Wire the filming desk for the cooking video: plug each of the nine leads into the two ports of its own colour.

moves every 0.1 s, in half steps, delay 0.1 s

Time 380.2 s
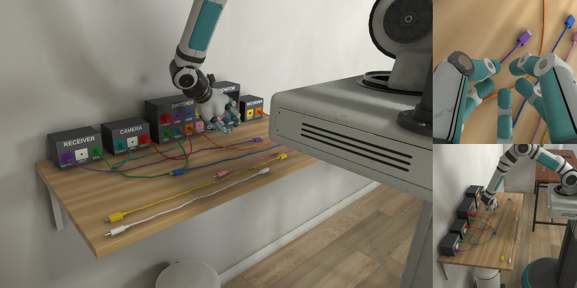C522 R513580502553571546545522413026t500479646i520494646m512517646r487517647l480494647e522450437

R551526524501526499500
R537522518501516499500
R524516508
R514510504500502500500
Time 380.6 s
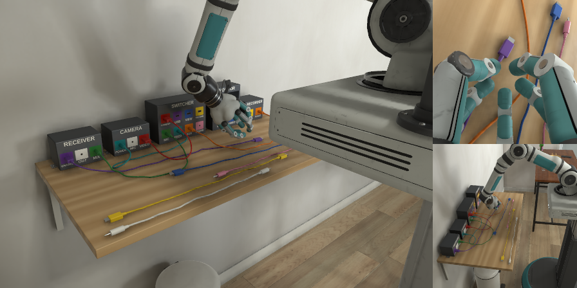C522 R524586508562570534527522406026t500479646i520494646m512517646r487517647l480494647e524457445

hold
hold
hold
hold
R508502506
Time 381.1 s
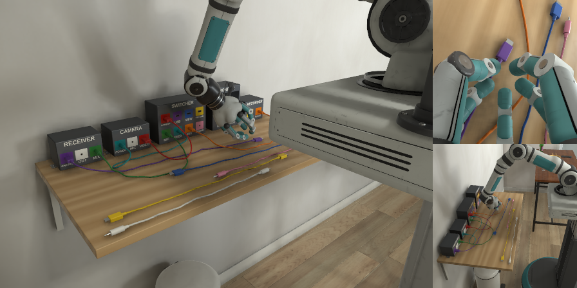C522 R525588508563570533526522406026t500479646i520494646m512517646r487517647l480494647e525458446

R516504509
R526510517
R534512523501502501500
R533514522
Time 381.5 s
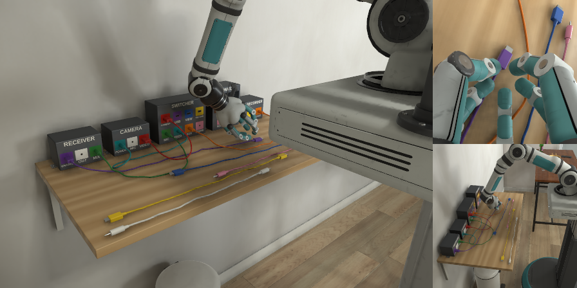C522 R529589511563570533526522406026t500479646i520494646m512517646r487517647l480494647e526459448

R526516517
R516516509
R508516503
R506512500
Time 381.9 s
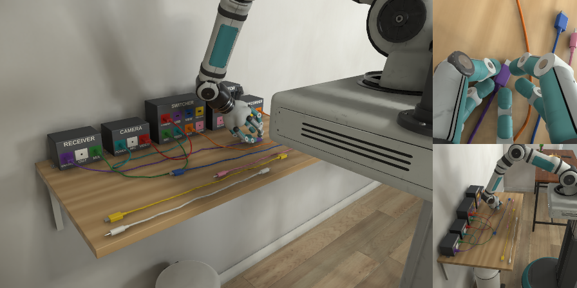C522 R533593514563571533525522406026t500479646i520494646m512517646r487517647l480494647e528462451

R504508499t500501500i499500501m499499500r501498500l502500500
R501508499t500505500i496501500m497496500r502496500l504501500
R501508499i496501500l503502501
R501508499t500505500i495501500m497496500r501497501l502502501
